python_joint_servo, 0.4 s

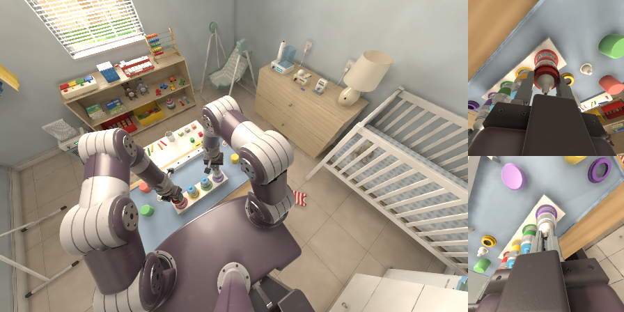R joints -7 22 58 81 0 19 38, 395 -149 174, -1 0 -100, -53 -85 0, 12. L joints -16 45 25 110 71 0 84, 360 101 145, 1 0 -100, 66 75 0, 47. Torso joints 860. Base. Camera -1 -37 941, 46 -26 -85, -50 -87 0
right.servo_j([-0.121, 0.381, 1.021, 1.420, 0.009, 0.325, 0.669])
right.gripper.move(0.012)
left.servo_j([-0.279, 0.781, 0.438, 1.913, 1.241, 0.004, 1.463])
left.gripper.move(0.047)
torso.move(0.860)
base.move(0.000, 0.000, 0.000)

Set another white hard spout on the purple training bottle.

right.servo_j([-0.120, 0.380, 1.018, 1.420, 0.012, 0.329, 0.665])
right.gripper.move(0.026)
left.servo_j([-0.277, 0.787, 0.465, 1.880, 0.836, 0.002, 1.051])
left.gripper.move(0.037)
